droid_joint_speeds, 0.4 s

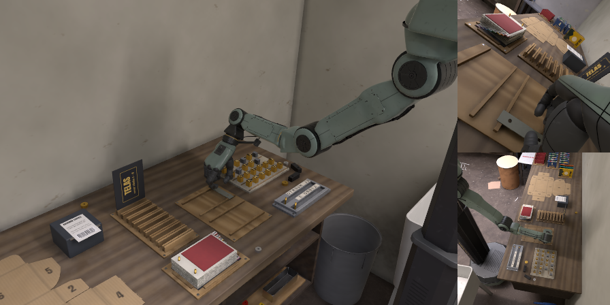R joints -6 38 49 36 -91 -95, 652 181 37, -1 -1 -100, -19 98 -1, 17, tips 22 31 129, 23 82 130, 8 52 90, -13 48 80. Torso joints 756. Base. Camera -426 928 899, 71 -52 -48, -57 -82 3

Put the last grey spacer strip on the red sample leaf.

[0.01, 0.00, -0.04, 0.01, 0.03, -0.09, 0.85, 0.000, 0.000, 0.000, 0.000, 0.000, 0.000, 0.000, 0.000, 0.000, 0.000, 0.000, 0.000, 0.000, 0.000, 0.000, 0.000]
